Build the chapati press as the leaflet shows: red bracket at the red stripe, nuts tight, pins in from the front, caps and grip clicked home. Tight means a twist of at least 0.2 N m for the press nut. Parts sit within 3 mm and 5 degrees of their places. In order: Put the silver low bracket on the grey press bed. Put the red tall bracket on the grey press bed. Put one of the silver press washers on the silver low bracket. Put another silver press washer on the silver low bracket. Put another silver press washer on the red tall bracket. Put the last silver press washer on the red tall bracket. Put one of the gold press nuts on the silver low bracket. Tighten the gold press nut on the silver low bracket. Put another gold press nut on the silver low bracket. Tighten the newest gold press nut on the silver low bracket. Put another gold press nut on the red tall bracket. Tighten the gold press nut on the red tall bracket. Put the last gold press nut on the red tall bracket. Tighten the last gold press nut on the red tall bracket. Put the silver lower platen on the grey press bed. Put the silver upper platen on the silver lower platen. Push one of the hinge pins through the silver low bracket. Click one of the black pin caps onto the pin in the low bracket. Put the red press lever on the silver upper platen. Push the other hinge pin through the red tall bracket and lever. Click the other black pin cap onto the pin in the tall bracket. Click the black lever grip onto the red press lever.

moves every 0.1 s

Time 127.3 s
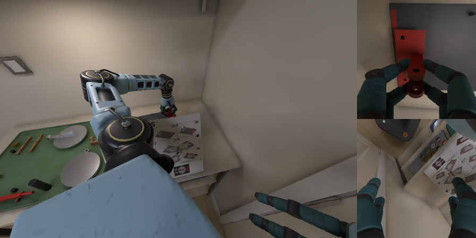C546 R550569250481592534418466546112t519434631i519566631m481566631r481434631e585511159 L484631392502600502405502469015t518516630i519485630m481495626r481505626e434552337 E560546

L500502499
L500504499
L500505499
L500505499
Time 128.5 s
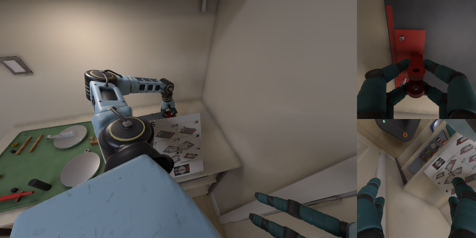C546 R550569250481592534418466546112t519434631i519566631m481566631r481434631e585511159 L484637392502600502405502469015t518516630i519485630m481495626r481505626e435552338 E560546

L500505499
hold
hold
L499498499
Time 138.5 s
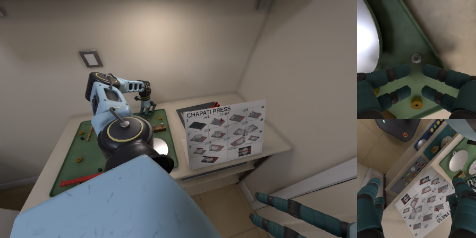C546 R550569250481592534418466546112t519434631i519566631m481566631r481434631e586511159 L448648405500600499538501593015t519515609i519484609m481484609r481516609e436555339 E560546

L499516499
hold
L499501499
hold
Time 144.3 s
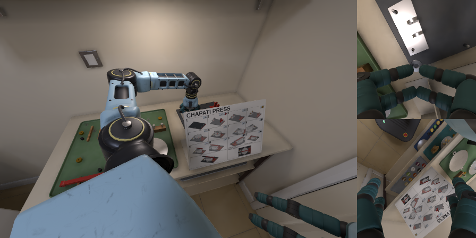C546 R549569250481592534418466546112t519434631i519566631m481566631r481434631e585511159 L517625381500600500599500489007t519511609i519488609m481494607r481507608e450555346 E560546

hold
L499499499
L498508499
L495525498
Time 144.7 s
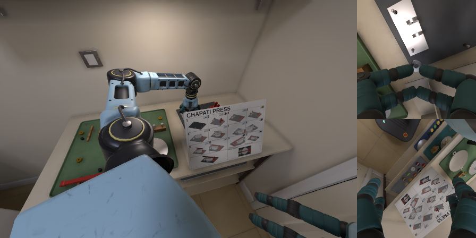C546 R549569250481592534418466546112t519434631i519566631m481566631r481434631e585511159 L516626381500600500599500488007t519511609i519488609m481494607r481507608e450555346 E560546

L493539497
L492544497
L494540497
L496532498
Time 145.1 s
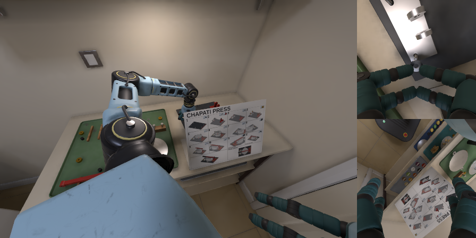C546 R549569250481592534418466546112t519434631i519566631m481566631r481434631e585511159 L514640380500600500599500488007t519511609i519488609m481494607r481507608e451557347 E560546

L498521498
L499511498
hold
hold
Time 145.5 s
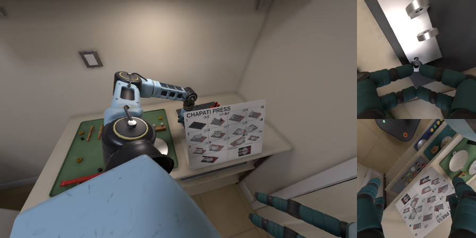C546 R549569250481592534418466546112t519434631i519566631m481566631r481434631e585511159 L514644380500600500599500488007t519511609i519488609m481494607r481507608e452558347 E560546

hold
L500499499
L500501499
L501503499500501501500
L500505499
L500506499
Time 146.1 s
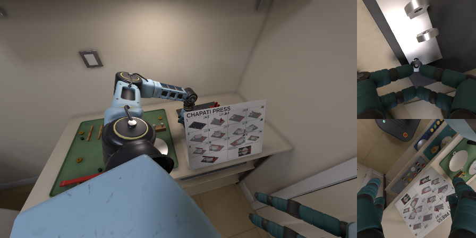C546 R549569250481592534418466546112t519434631i519566631m481566631r481434631e585511159 L514645380500600500599500488007t519511609i519488609m481494607r481507608e453558347 E560546

L500506499
L500506499
L500506499
L499507498
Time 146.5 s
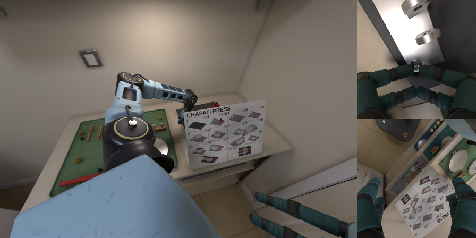C546 R549569250481592534418466546112t519434631i519566631m481566631r481434631e585511159 L514648380499600500599501488007t519511609i519488609m481494607r481507608e454559347 E560546

L499507498
L500506499
L500503499
L500501499
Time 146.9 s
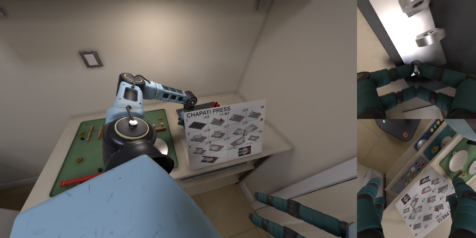C546 R549569250481592534418466546112t519434631i519566631m481566631r481434631e585511159 L514650380499600500599501488007t519511609i519488609m481494607r481507608e455560348 E560546

hold
hold
Lt500498499i500503498m500501499r500499499
Lt500499500i500499500m500501500r500500501
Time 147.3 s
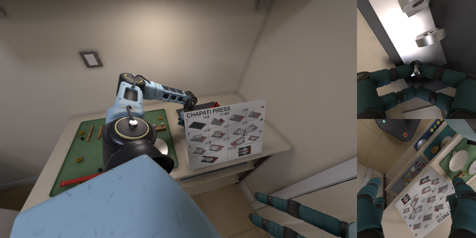C546 R549569250481592534418466546112t519434631i519566631m481566631r481434631e585511159 L514650380499600500599501488007t519511609i519488609m481493608r481507608e455560348 E560546

Lt500502500i500498500m500498500r500502500
Lt500505500i500495500m500495500r500504500
Lt500511500i500490500m500487500r500512500
Lm500487501r500513501
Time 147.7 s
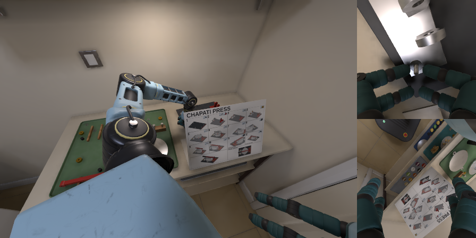C546 R549569250481592534418466546112t519434631i519566631m481566631r481434631e585511159 L514650380499600500599501488020t519518609i519482609m481486608r481513608e455560348 E560546

Li500494500r500511501
Lt500503500m500494501
Lt500501500
hold
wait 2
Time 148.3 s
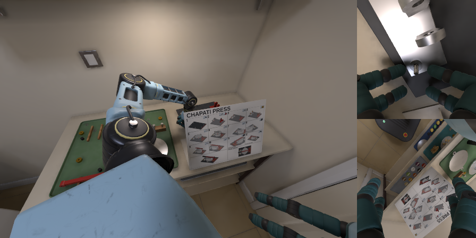C546 R549569250481592534418466546112t519434631i519566631m481566631r481434631e585511159 L514650380499600500599501488028t519522609i519478609m481478609r481522609e455560348 E560546

L500482499
L499465499
L497448499500498500500
L493442500500494500500
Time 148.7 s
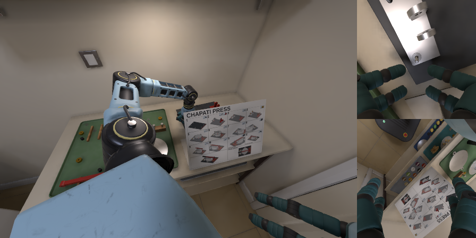C546 R549569250481592534418466546112t519434631i519566631m481566631r481434631e585511159 L514639380500600500599500489028t519522609i519478609m481478609r481522609e452557347 E560546

L483444503500485500500
L471449506500476500500
L460458509500467500500
L454464511499462500500
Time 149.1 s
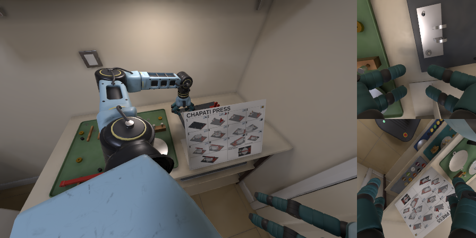C546 R549569250481592534418466546112t519434631i519566631m481566631r481434631e585511159 L505623383500600501599500516028t519522609i519478609m481478609r481522609e442553343 E560546

L451471511499459500500
L451477512499458500500
L451484512500458501500e477497484
L451491512500458501500
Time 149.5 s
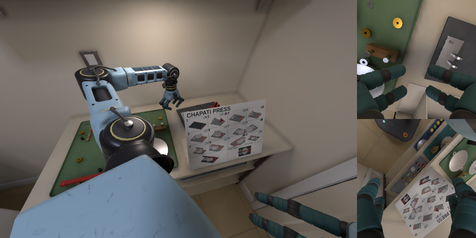C546 R550569250481592534418466546112t519434631i519566631m481566631r481434631e585511159 L488616387500600500580500560028t519522609i519478609m481478609r481522609e433549337 E560546

L451498511500459501500
L450504511500459500500
L450511511500459500500
L450516512500459501500
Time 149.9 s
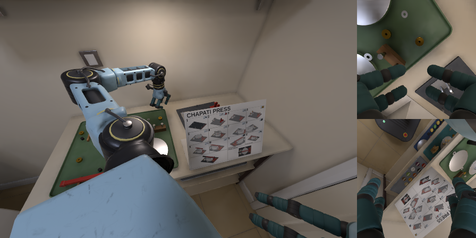C546 R550569250481592534418466546112t519434631i519566631m481566631r481434631e586511159 L472618391501600500543500590028t519522609i519478609m481478609r481522609e427548331 E560546

L451524512500459501500
L451529512500459501500e496501496
L451536512501459501500e498504498
L453537511501461501500e500506500
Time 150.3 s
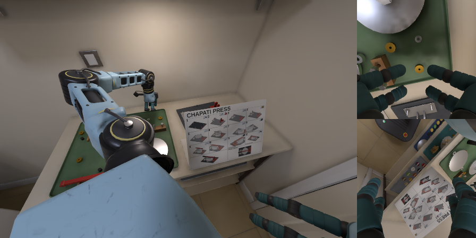C546 R550569250481592534418466546112t519434631i519566631m481566631r481434631e586511159 L456628396500600499496501600028t519522609i519478609m481478609r481522609e426548330 E560546

L466527507501472501500
L481514503
hold
L499499499501499500500
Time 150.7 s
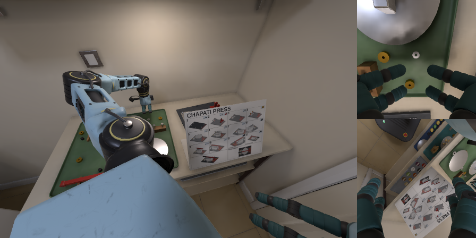C546 R550569250481592534418466546112t519434631i519566631m481566631r481434631e586511159 L449634397499600500478500597028t519522609i519478609m481478609r481522609e426550330 E560546

hold
hold
L504515499
L507531499
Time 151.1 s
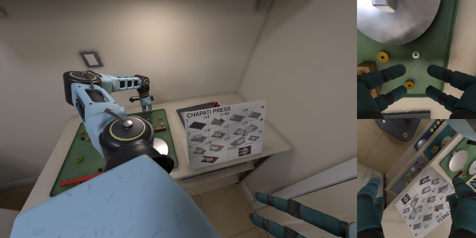C546 R550569250481592534418466546112t519434631i519566631m481566631r481434631e586511159 L450636397500600500478500597028t519522609i519478609m481478609r481522609e426550331 E560546

L507543499500501500500
L505543499
L502534499
L500524498
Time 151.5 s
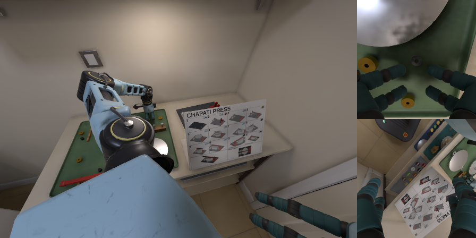C546 R550569250481592534418466546112t519434631i519566631m481566631r481434631e585511159 L451650397500600499478500598028t519522609i519478609m481478609r481522609e432552336 E560546

L499512498
L499505498
hold
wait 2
L500500499
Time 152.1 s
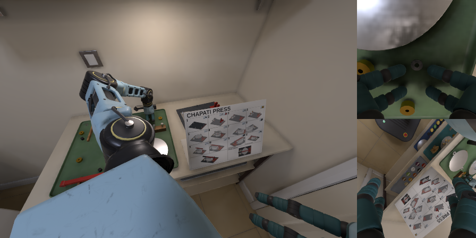C546 R550569250481592534418466546112t519434631i519566631m481566631r481434631e586511159 L451652397500600500478500598028t519522609i519478609m481478609r481522609e433553337 E560546

L500501499
L500502499
L499503499
L499504499
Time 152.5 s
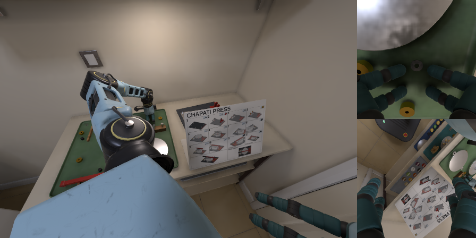C546 R550569250481592534418466546112t519434631i519566631m481566631r481434631e586511159 L451653397500600500478500598028t519522609i519478609m481478609r481522609e434553337 E560546

L499504499
L500503499
L500499499
hold
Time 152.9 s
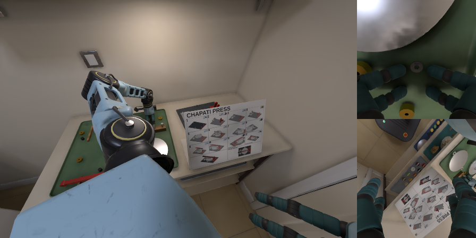C546 R550569250481592534418466546112t519434631i519566631m481566631r481434631e585511160 L451654398500600500478500598028t519522609i519478609m481478609r481522609e434554338 E560546

hold
hold
hold
hold
Lt500495500i500505500m500505500r500495500
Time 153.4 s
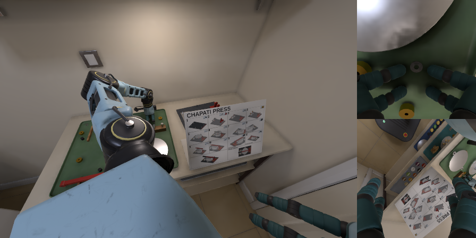C546 R550569250481592534418466546112t519434631i519566631m481566631r481434631e586511159 L451653397500600500478500598028t519522609i519478609m481478609r481522609e434554338 E560546

hold
Lt500495500i500505500
Lt500495500i500505500m500505500r500495500
L500500499t500495500i500505500m500505500r500495500
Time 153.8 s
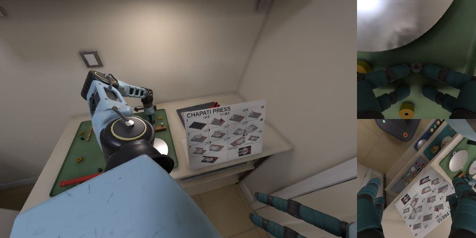C546 R550569250481592534418466546112t519434631i519566631m481566631r481434631e586511159 L451654397500600500478500598015t519515609i519484609m481484609r481516609e434554337 E560546

Lt500495500i500505500m500505500r500495500
Lt500495500i500505500m500505500r500495500
Lt500495500i500505500m500505500r500495500
Lt500495500i500505500m500505500r500495500
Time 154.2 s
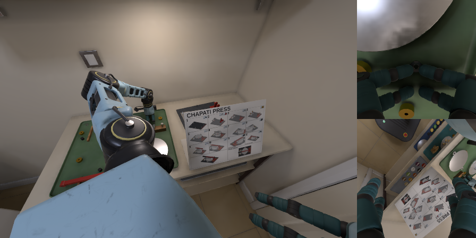C546 R550569250481592534418466546112t519434631i519566631m481566631r481434631e586511159 L451653398500600500478500598007t519511610i519488610m481490609r481510609e434554338 E560546

Lt500501500i500500499m500505500r500495500
Lt500500499i500500499m500505500r500495500
Lt500498499i500502499m500500499r500500499
Lt500496498i500504498m500501498r500499498
L500499498i500505497m500502497r500498497
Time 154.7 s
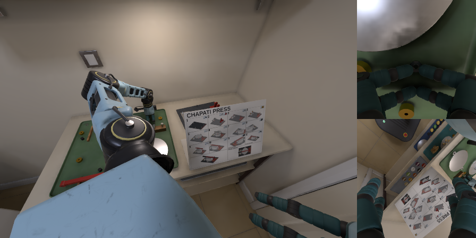C546 R550569250481592534418466546112t519434631i519566631m481566631r481434631e586511159 L451654398500600500478500598007t519510609i519488609m481492608r481507608e434554338 E560546

hold
Lm500502499
Lr500498499
L499499499501499499500
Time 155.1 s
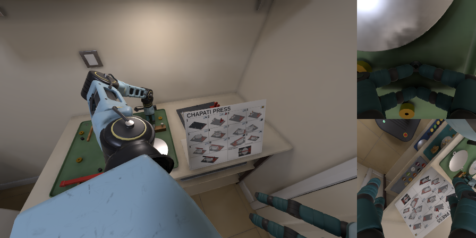C546 R550569250481592534418466546112t519434631i519566631m481566631r481434631e586511159 L451653397500600500478500598007t519510609i519488609m481493607r481506607e434554338 E560546

hold
hold
L500499499500500500500
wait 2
L500496499
